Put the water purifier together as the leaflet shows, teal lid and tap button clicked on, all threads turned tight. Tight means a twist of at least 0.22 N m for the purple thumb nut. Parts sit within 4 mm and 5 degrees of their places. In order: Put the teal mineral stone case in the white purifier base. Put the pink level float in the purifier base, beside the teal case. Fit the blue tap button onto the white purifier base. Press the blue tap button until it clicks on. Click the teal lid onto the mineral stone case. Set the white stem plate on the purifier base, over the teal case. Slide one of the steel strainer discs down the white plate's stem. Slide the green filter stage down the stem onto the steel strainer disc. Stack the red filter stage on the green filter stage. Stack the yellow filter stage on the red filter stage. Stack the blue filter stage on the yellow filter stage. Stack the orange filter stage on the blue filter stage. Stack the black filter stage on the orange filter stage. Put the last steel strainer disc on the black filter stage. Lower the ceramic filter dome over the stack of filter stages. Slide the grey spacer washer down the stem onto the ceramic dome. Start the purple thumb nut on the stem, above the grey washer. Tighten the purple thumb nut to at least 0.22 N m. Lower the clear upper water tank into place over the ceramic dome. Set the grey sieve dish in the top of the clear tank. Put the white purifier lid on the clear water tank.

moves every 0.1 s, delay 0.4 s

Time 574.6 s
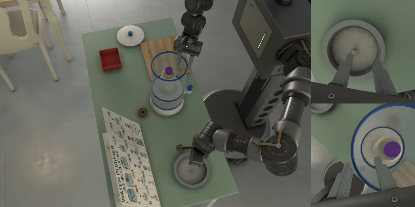C561 R529756444489595472407500537045e518677519 L540814354488599503520500598034e594712325

R472506550505508498500e500504539
R472510549505507497500e500508537 L501500500500500500500
R471512549505507497500e502507534
R471515549505507497500e505501531
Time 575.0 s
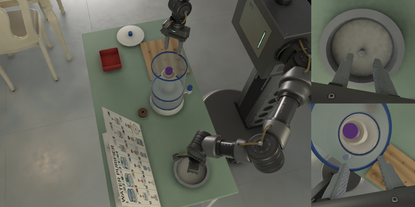C561 R517755464491597479412502548050e517675536 L541827349500600500523500597034e587719329

R472516548504507497500e505502528
R472519547505507498500e502509526
R473522546505507498500e500514522
R474527544505507498500e499516518
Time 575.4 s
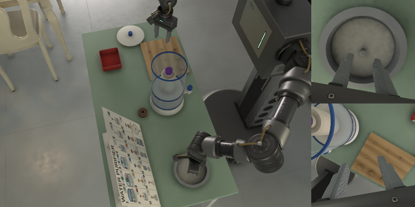C561 R506759484493599486418502557050e517678552 L542827349500600500523500597034e586720329

R476531541504507497500
R481533534504507498500
R485534527504506498500
R491530516503504499500
